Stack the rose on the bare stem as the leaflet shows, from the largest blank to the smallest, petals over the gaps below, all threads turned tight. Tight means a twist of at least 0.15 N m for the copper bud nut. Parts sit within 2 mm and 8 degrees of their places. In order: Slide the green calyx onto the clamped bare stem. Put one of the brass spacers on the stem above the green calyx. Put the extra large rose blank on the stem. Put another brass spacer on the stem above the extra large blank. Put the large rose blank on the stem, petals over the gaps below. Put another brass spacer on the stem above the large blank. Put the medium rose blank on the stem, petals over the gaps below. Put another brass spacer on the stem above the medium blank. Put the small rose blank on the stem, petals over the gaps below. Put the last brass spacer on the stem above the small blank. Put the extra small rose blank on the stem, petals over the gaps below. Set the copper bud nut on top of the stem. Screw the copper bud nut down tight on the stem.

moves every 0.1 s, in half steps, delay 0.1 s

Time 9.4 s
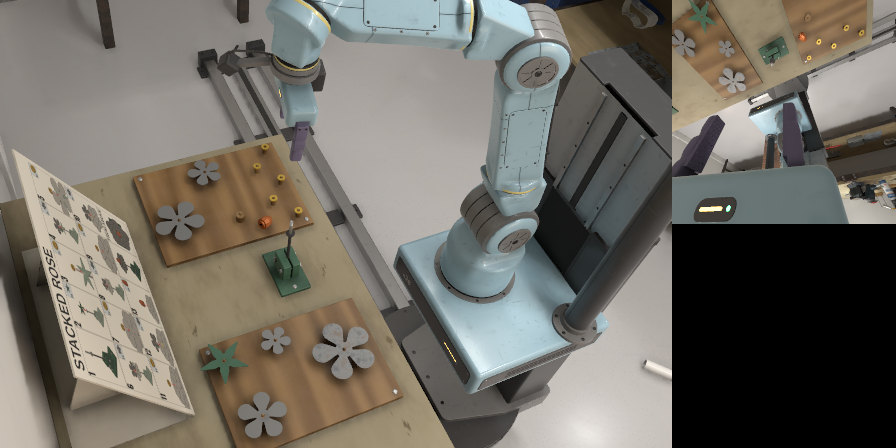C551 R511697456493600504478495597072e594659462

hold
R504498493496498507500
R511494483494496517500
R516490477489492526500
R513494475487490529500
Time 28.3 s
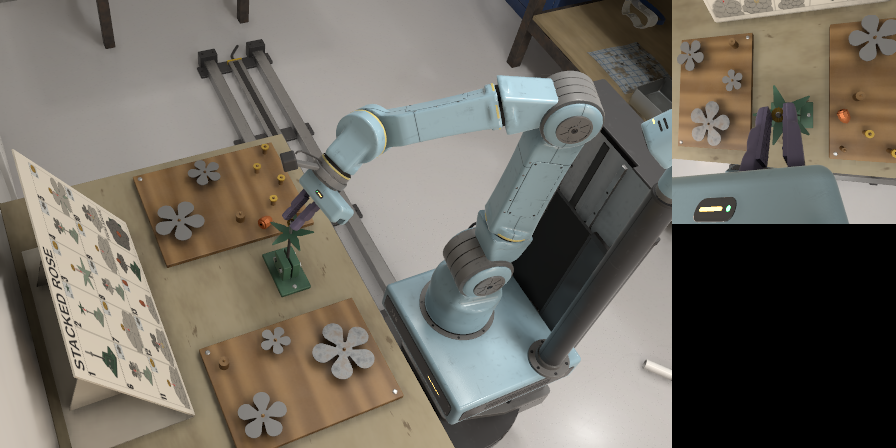C551 R515753451440570460444499583014e623695472

R500524500
R500518500
R500510500
hold
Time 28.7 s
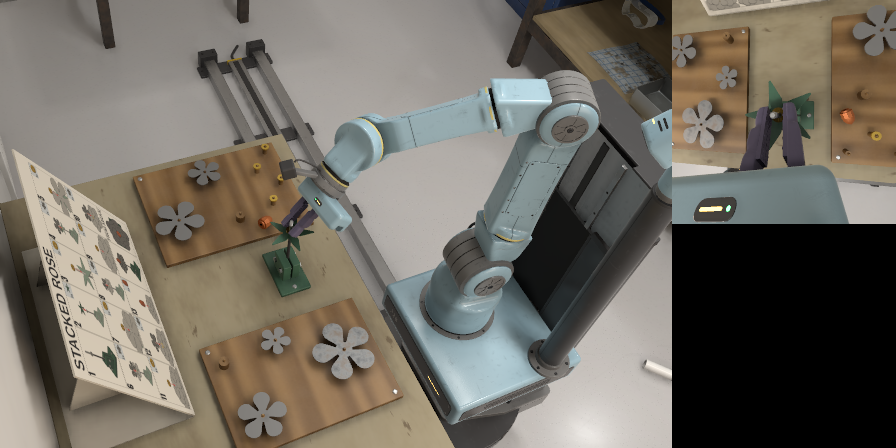C551 R515758451440570460444499583014e622695472

hold
hold
R500500500498500499528
R499500502
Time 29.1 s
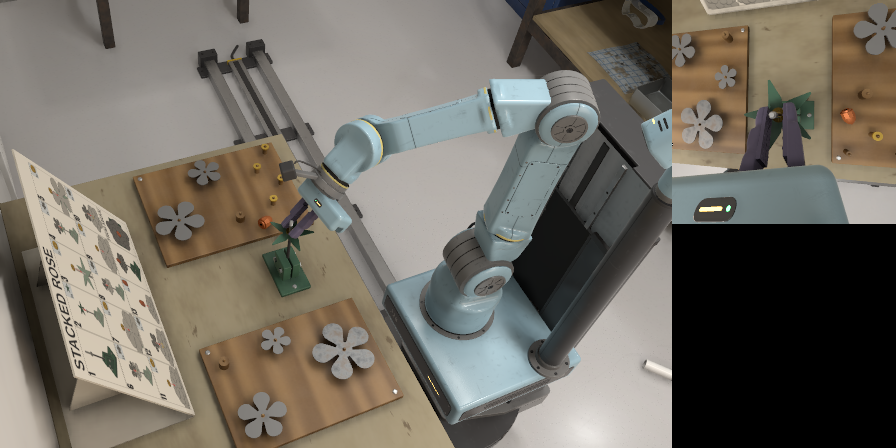C551 R515758451441570460444500583014e622695472

hold
hold
hold
hold
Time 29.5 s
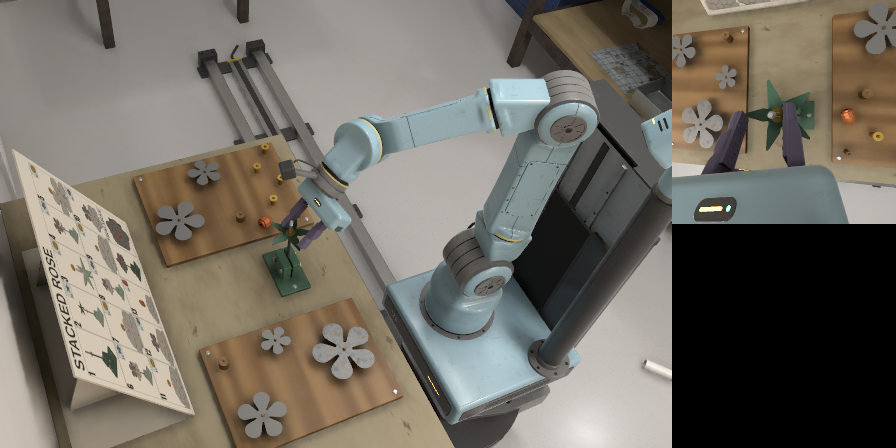C551 R515758451441570460444500583042e621695472

R500498500
R499492502
R506486505
R521478515
R537476508500494500500
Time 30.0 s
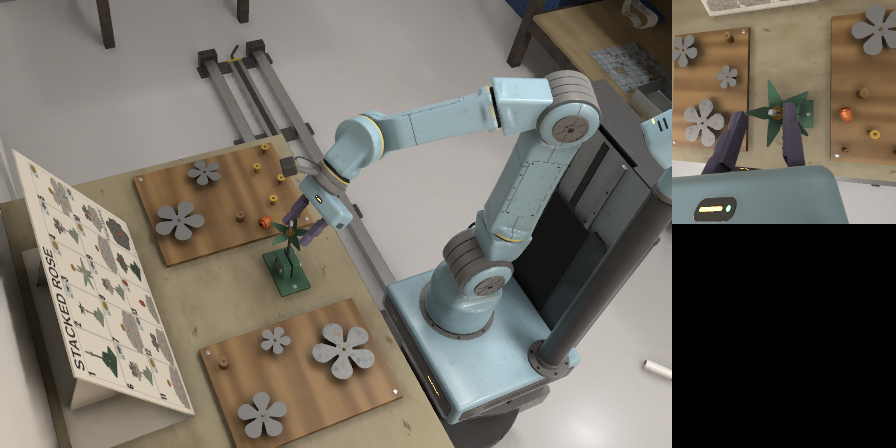C551 R516756452441570460444500583042e622695472

R551482484502486501500e547508522
R552498455500476500500
R545510435500468500500
R530522425500466500500
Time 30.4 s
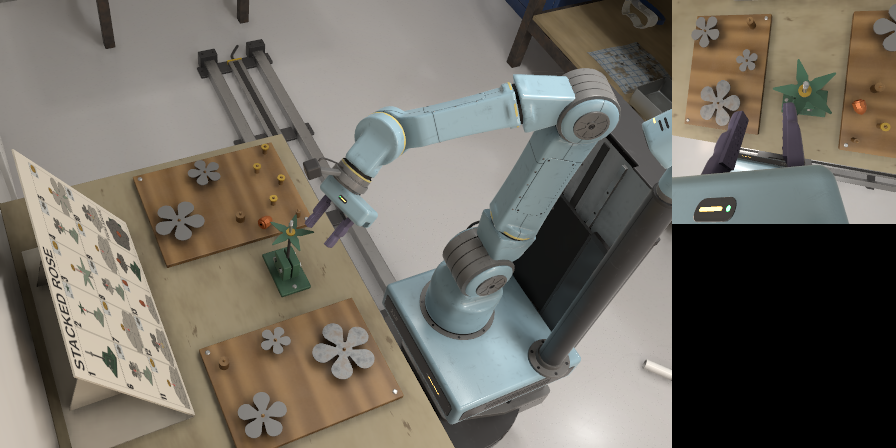C551 R526754447446569452434500575042e631696476

R526526423500464500500
R522528426498464499500
R523530424498464499500
R520532427500466500500
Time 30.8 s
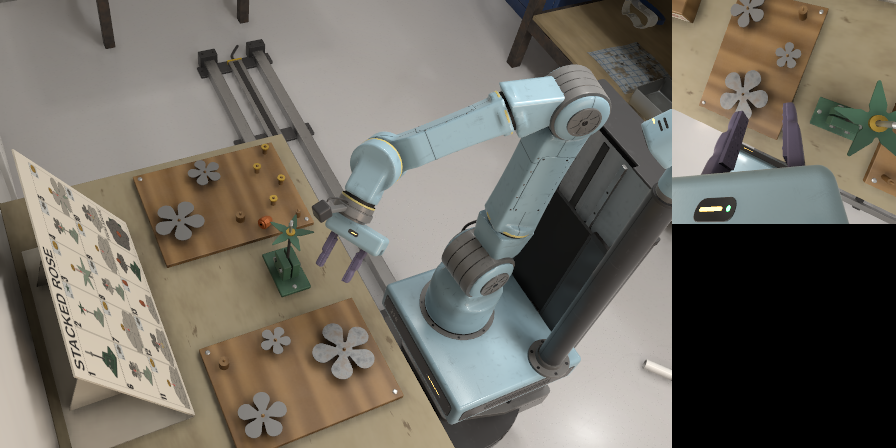C551 R531760430461569440416500554042e627696477

R517534428500466500500
R518536426498464499500
R516538430498464499500
R515540431498464499500
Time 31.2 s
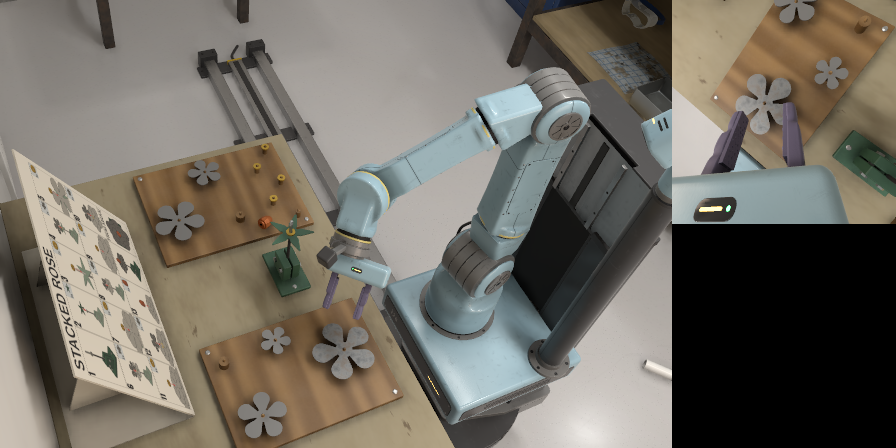C551 R535767414478569432405500531042e617695473

R512544434498466499500
R510544442500474500500
R506542458500488500500
R504530475
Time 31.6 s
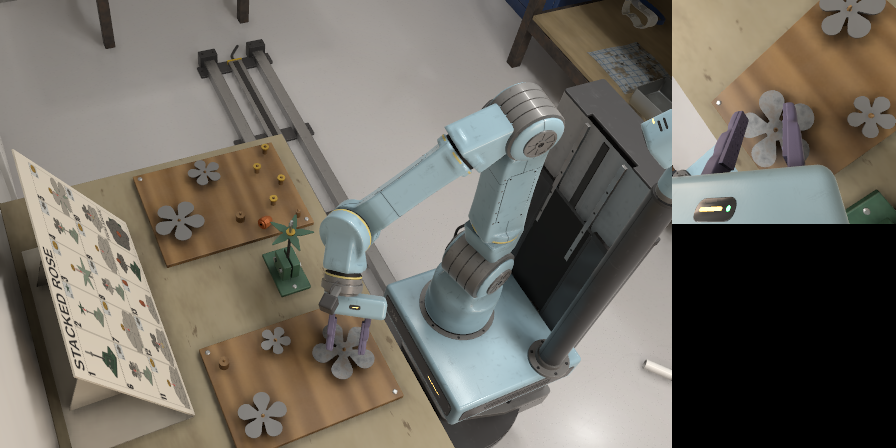C551 R537776401493570429400500510042e604695463

R500514491
hold
hold
R497516492
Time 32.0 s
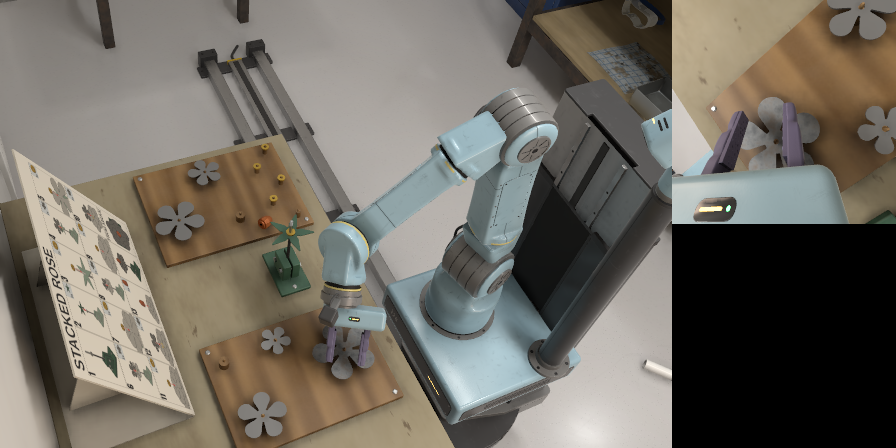C551 R538779399493569428400500509042e601695460

R497532485
R499532484
R502520492
R502510496
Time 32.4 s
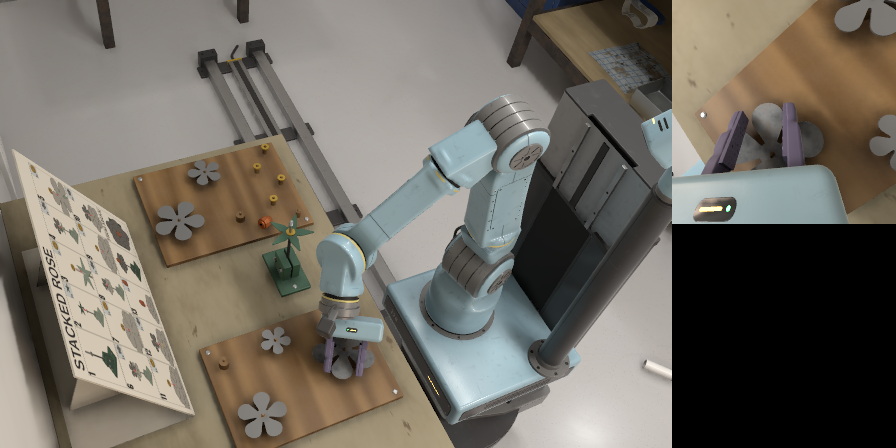C551 R537785396493570429400500509042e598696456

hold
hold
R500500500
hold
hold
R500500500500500500486
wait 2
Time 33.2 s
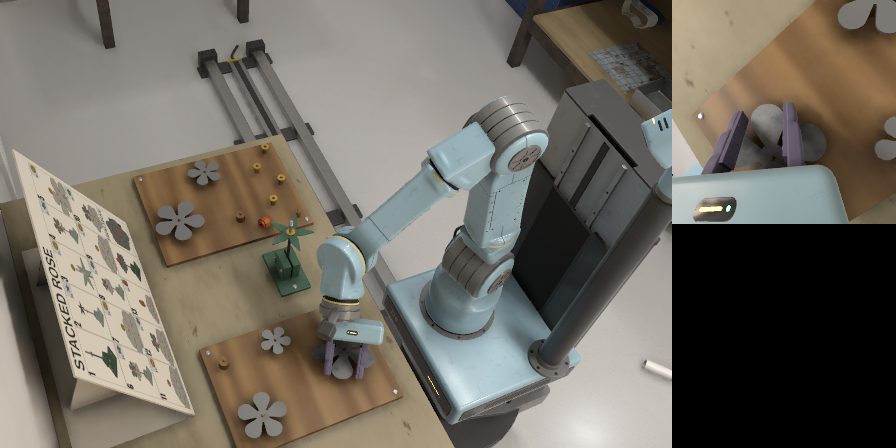C551 R537786396493570428400500509042e597696456

hold
hold
hold
R500496500500500500490
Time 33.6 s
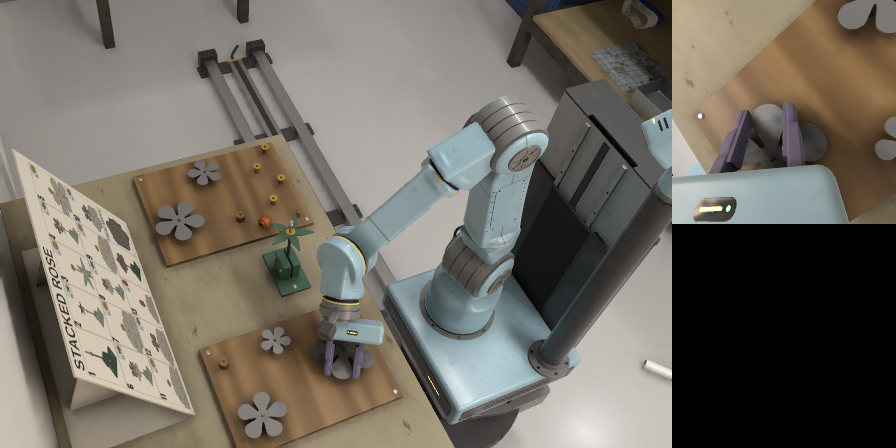C551 R537786396493570428400500509036e597696456

R500486500
R500476500
R500468500
R500472500
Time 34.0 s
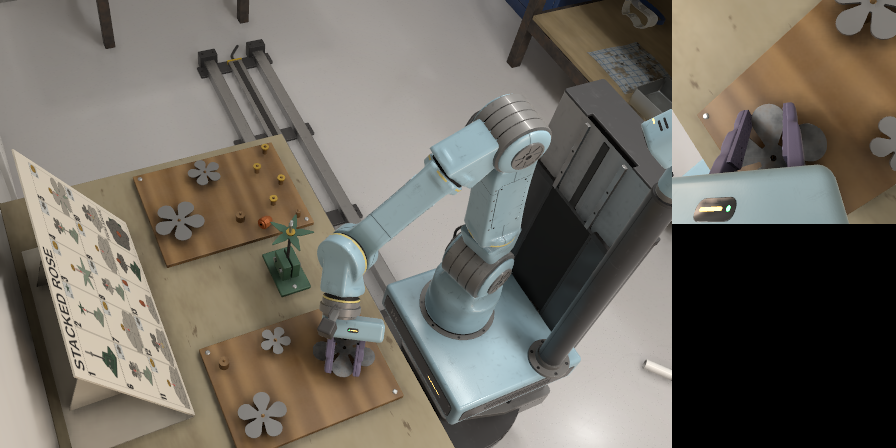C551 R537783396493569428400500509036e598696457

R500484500
hold
hold
hold
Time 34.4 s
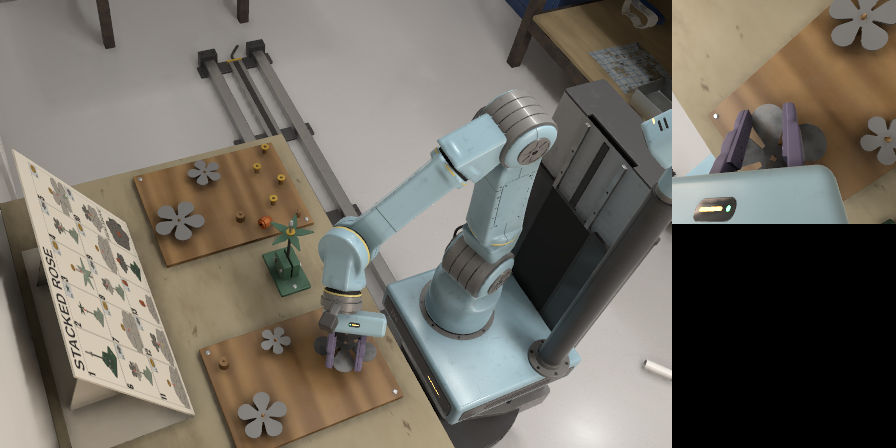C551 R537779396493569428400500509036e601695459

R500462500
R497424505
R486412527500502500500
R469424547501504498500
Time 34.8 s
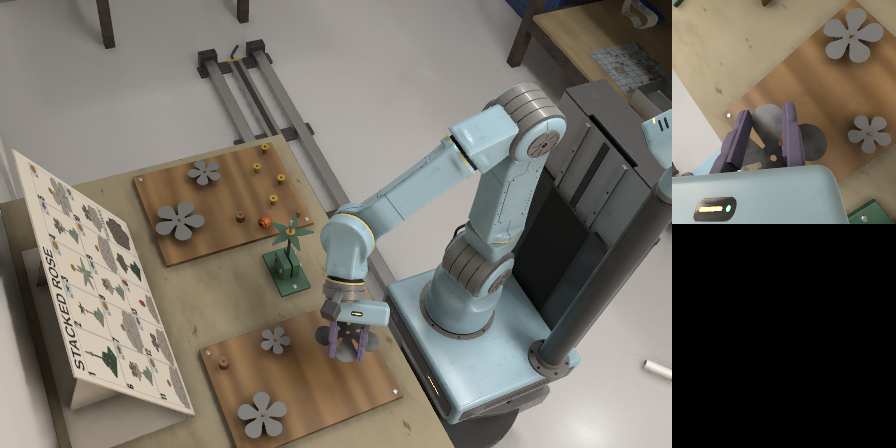C551 R537769397493569428400500510036e604695462

R457432566501506498500
R451444574500506500500
R447454581498506499500
R445460584499506497500
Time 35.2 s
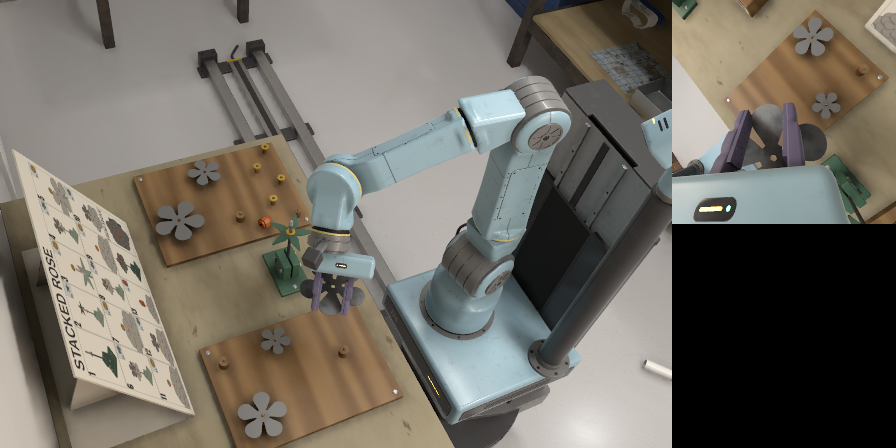C551 R528755412491569429401501514036e608695466

R443466583501506498500
R443474583500506500500
R446490583
R453504575500504500500
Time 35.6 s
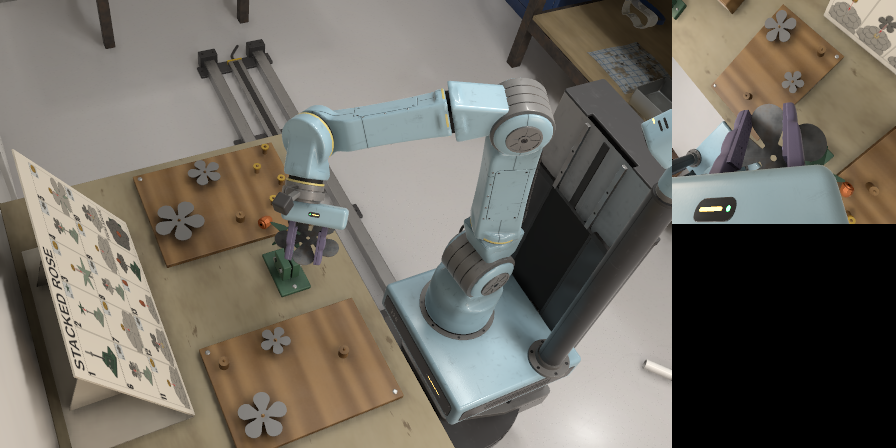C551 R516748430488569429402502518036e602695465

R467518551
R484524523
R495518506
R499506502
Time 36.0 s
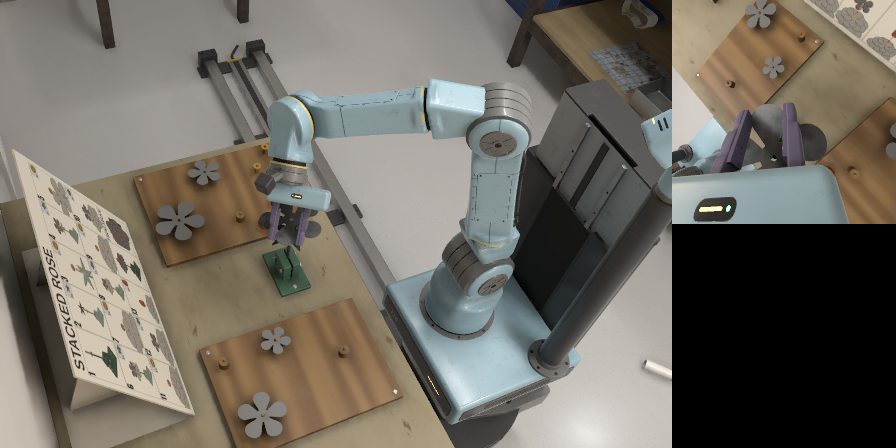C551 R510752439488569429402502519036e594696463

hold
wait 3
R501504498
R501508498
R500516500
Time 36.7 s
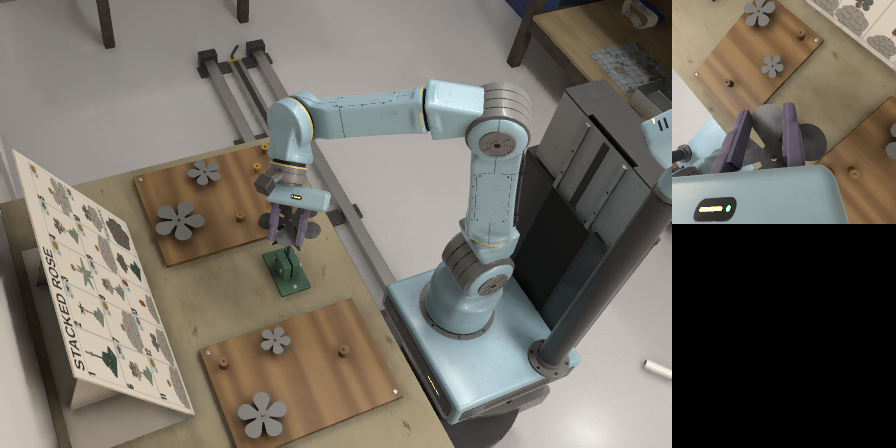C551 R510752440487569429402502519036e594696463

R500524500
R500526500
R500524500
R500518500
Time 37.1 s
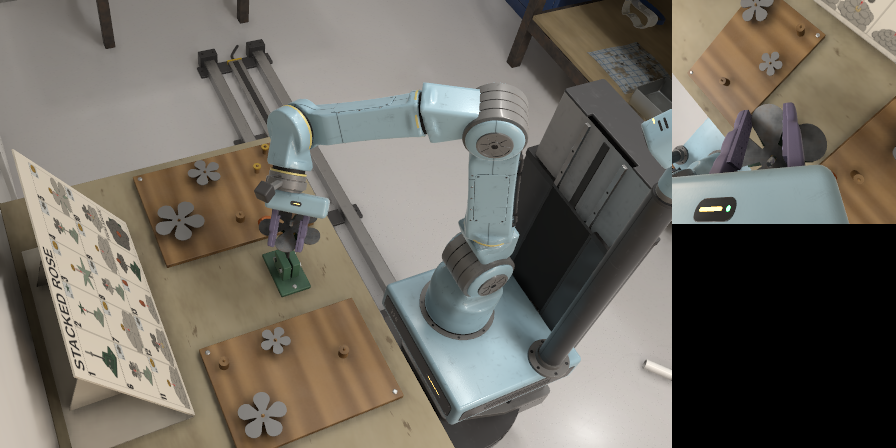C551 R510757439487569429402502519036e593697463

R500510500
hold
hold
hold
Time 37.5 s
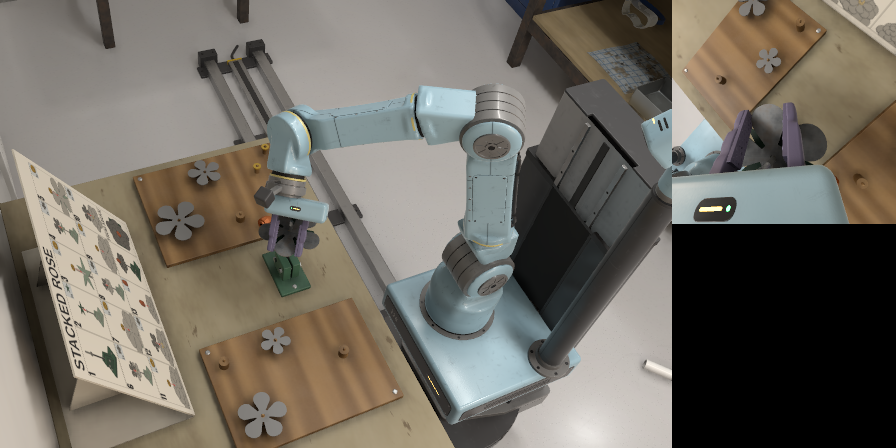C551 R510760439487570429402502519036e592697462

R500500500498500499510
R499500502498500499508
hold
hold
R498498499
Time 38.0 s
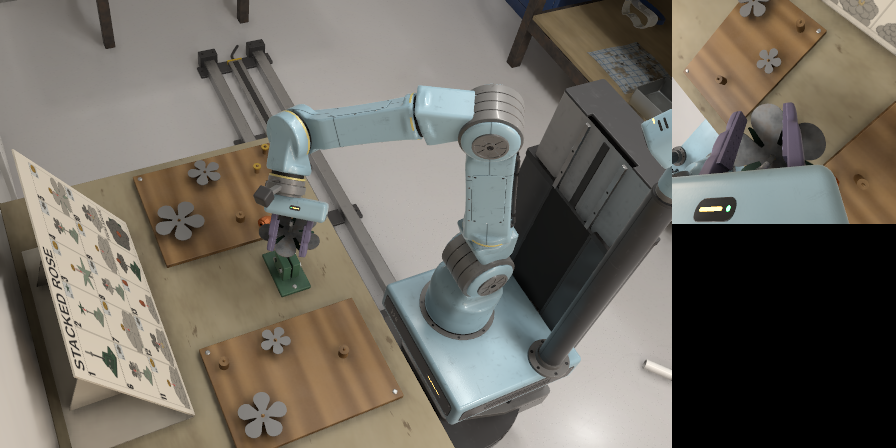C551 R510760440488569429402503519044e591697462

R498492499
R501478512502504501500
R502458530502512501500
R506454557500520500500
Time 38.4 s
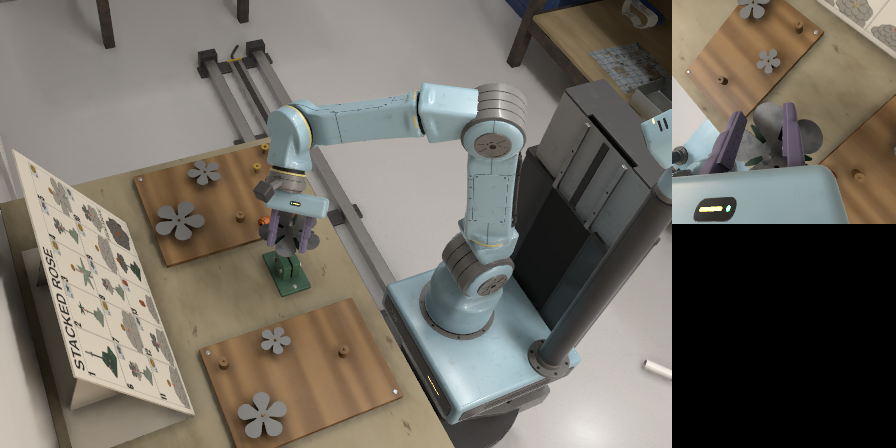C551 R510756441486569429402502521044e592697463

R508472585500530500500
R509494601499534502500
R509508604499536502500
R508522603502536501500
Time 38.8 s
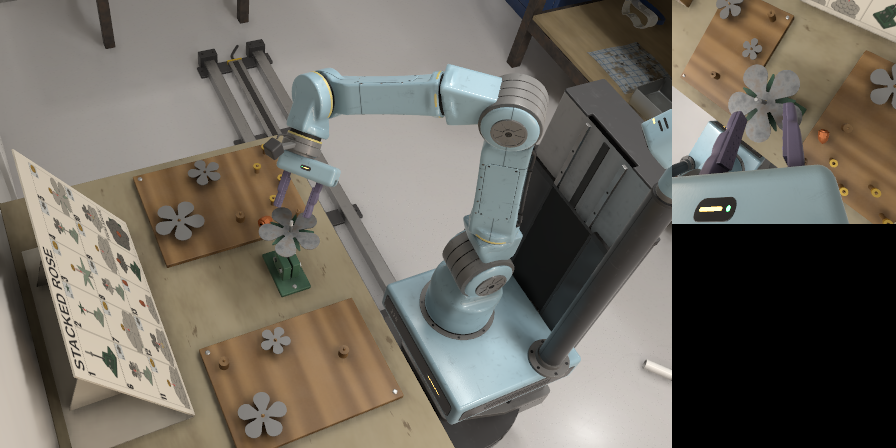C551 R512752460470569434410502543044e600695468

R507532600502536501500
R503544598499536502500
R502552591499536502500
R497564584502536501500
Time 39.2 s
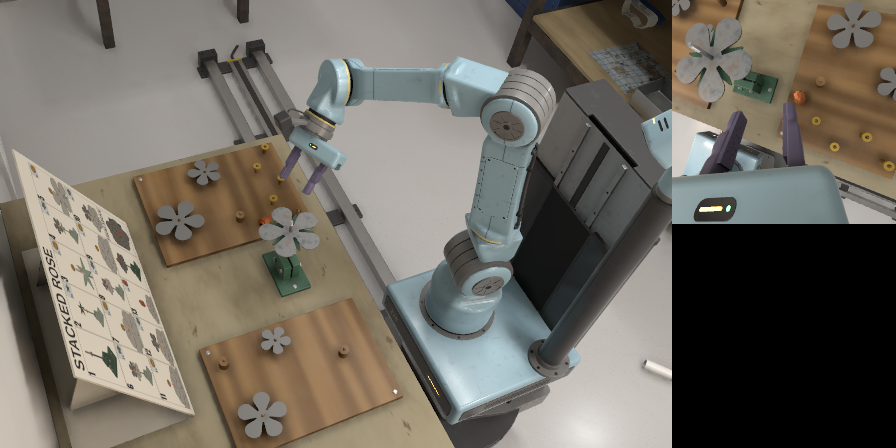C551 R513759481453568444424501565044e603695470

R494574569502534501500
R489572544502526501500e448508491
R490562520500514500500
R492540503
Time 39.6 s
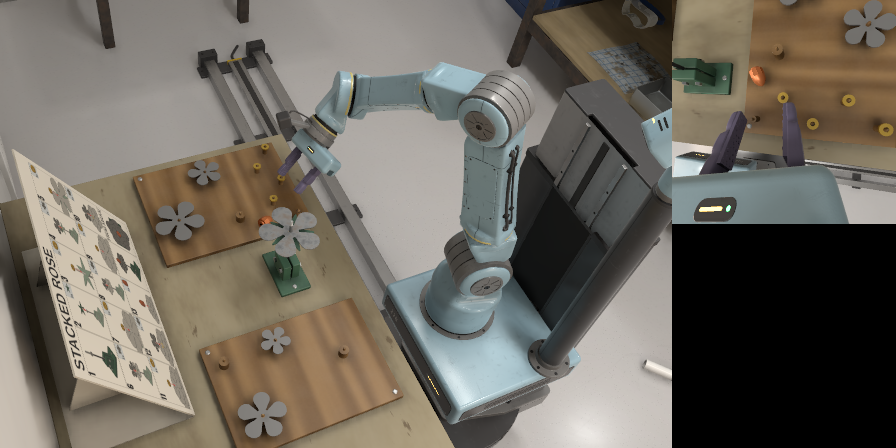C551 R512773494442568456439500580044e594696470

R496520503
R500504500
hold
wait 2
R488516489500500500480
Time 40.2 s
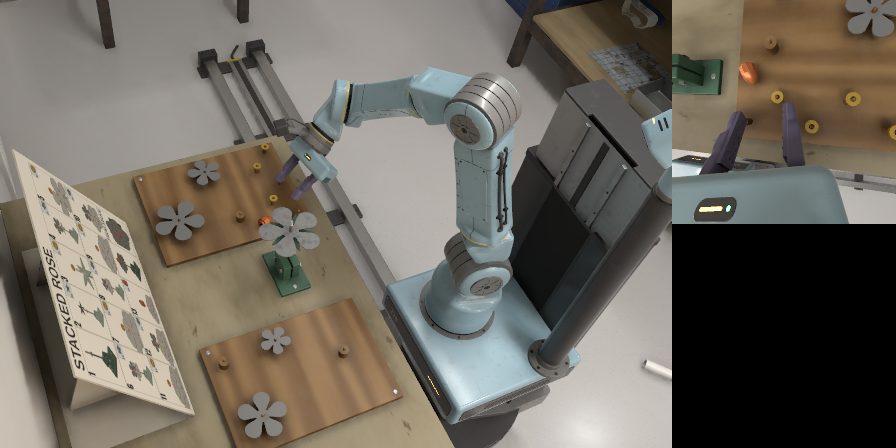C551 R511778494441568456441500580044e589697469

R477530479
R476532481
R486520488
R493510492
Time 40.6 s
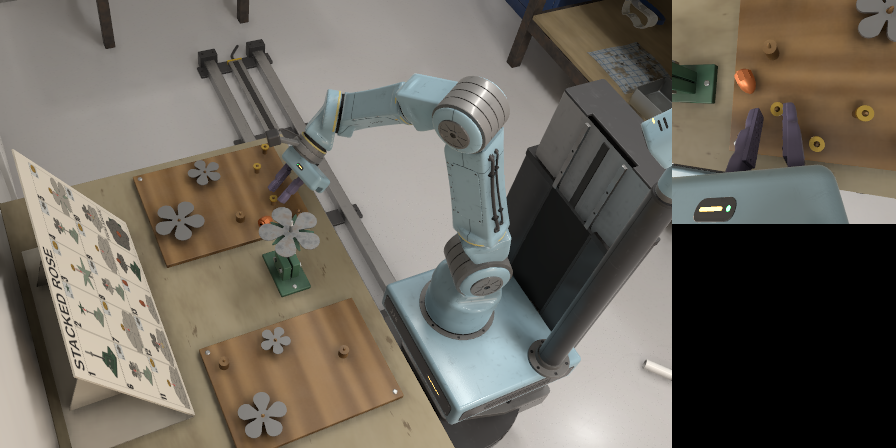C551 R508783491442568456441500580024e583699468

R498504495
hold
hold
R500500500500500500485
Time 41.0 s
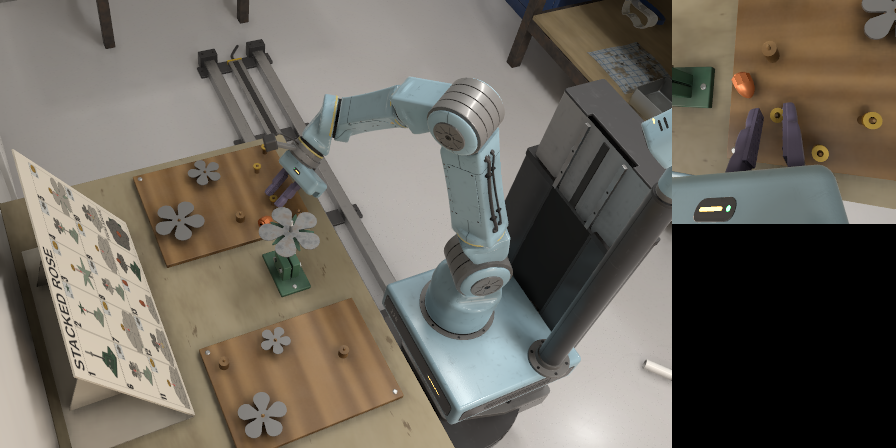C551 R507784490441568457441500580024e582699467

hold
hold
hold
hold
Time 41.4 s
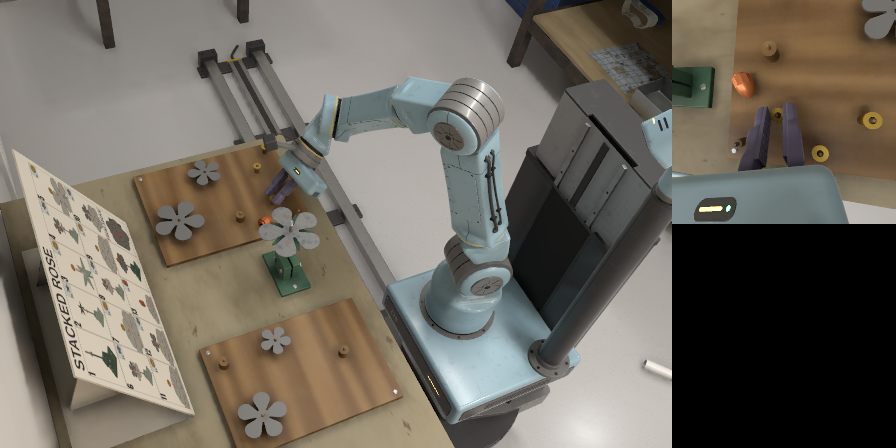C551 R507784490441568457441500580015e582699467

hold
R500498500
R500490500
R500478500
R500450500
R500422496
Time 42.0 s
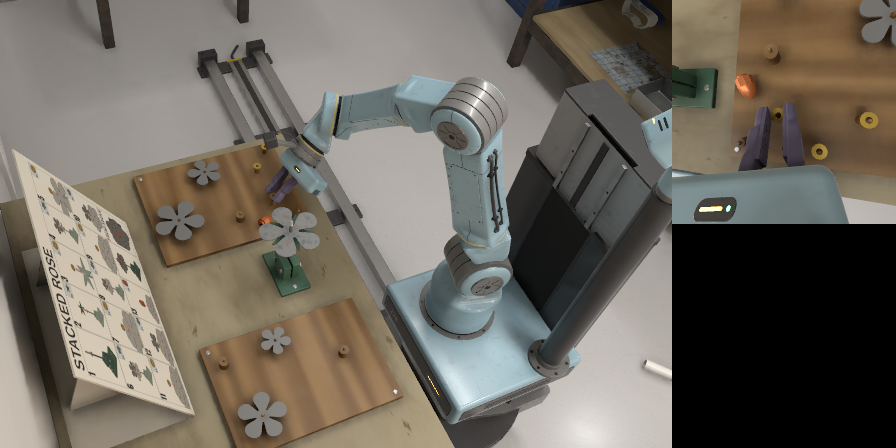C551 R507782490442568456441500580015e584699467

R507412474
R512416450
R516424430502502501500
R518436417
